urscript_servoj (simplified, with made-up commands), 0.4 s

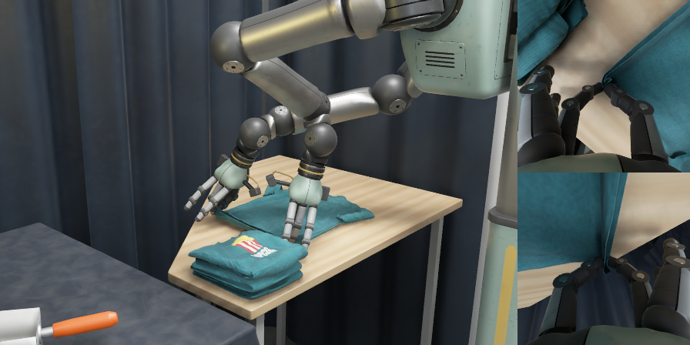R joints 40 -8 -56 50 -24 -56 -11, 628 138 782, 41 16 -90, -4 99 16, 0, tips 0 -9 144, 23 88 140, 0 8 147, -23 86 141. L joints 75 17 -123 108 -73 -32 -45, 370 149 782, 13 23 -97, 66 -75 -9, 0, tips 0 10 145, 23 -78 146, 0 -7 149, -23 -77 145. Torso joints 815. Base. Camera -479 1261 1353, 62 -73 -29, -76 -65 1
right: servoj([0.7024, -0.1450, -0.9811, 0.8802, -0.4116, -0.9720, -0.1888])
right: rq_move(255)
right: set_thumb([0.000, -0.009, 0.144])
right: set_index([0.023, 0.088, 0.140])
right: set_middle([0.000, 0.008, 0.147])
right: set_ring([-0.023, 0.086, 0.141])
left: servoj([1.3059, 0.3051, -2.1439, 1.8852, -1.2733, -0.5650, -0.7768])
left: rq_move(255)
left: set_thumb([0.000, 0.010, 0.145])
left: set_index([0.023, -0.078, 0.146])
left: set_middle([0.000, -0.007, 0.149])
left: set_ring([-0.023, -0.077, 0.145])
set_torso([0.815])
set_base([0.000, 0.000, 0.0000])

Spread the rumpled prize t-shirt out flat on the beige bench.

right: rq_move(201)
right: set_thumb([0.000, -0.023, 0.145])
right: set_index([0.023, 0.103, 0.129])
right: set_middle([0.000, 0.021, 0.147])
right: set_ring([-0.023, 0.102, 0.130])
left: set_thumb([0.000, -0.004, 0.139])
left: set_index([0.023, -0.077, 0.146])
left: set_middle([0.000, 0.018, 0.135])
set_base([0.000, 0.000, -0.0002])
